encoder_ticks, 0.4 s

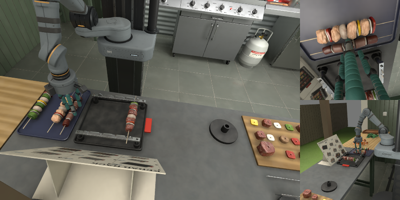R joints 64 -66 36 123 -6 24 57, 441 -129 846, 0 0 -100, -87 -49 0, 48. Torso joints 757. Base. Camera 924 232 1499, -68 -1 -73, -12 99 9
2773,1298,2458,3449,1977,2323,2693,48,757,0,0,2048

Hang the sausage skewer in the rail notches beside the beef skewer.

2776,1295,2490,3449,1986,2287,2702,48,757,0,0,2048
